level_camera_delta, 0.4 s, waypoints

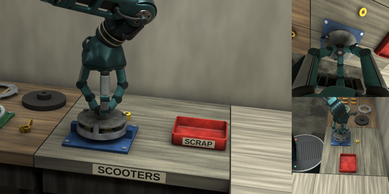R -73 414 983, 0 100 2, 93 1 -38, 23, tips 0 -21 152, 16 9 151, -17 10 151. Base. Camera 489, 2 37 93, 100 -5 0

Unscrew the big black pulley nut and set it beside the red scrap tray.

R499497497498509500504t500497501i502502501m498501500 B500500500
